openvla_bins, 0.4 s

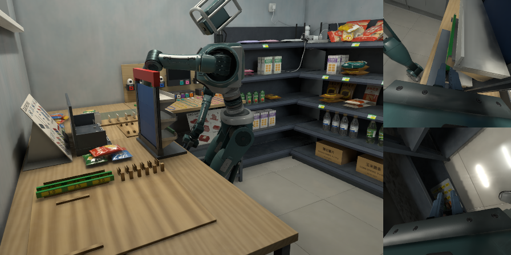R -55 171 1953, -49 78 39, 87 41 27, 17. L -190 -40 1455, 37 75 -55, -89 13 -43, 9. Base. Camera 1274, -4 -96 -28

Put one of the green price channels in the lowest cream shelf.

128 128 128 128 128 128 40 128 128 128 129 127 129 51 128 128 128
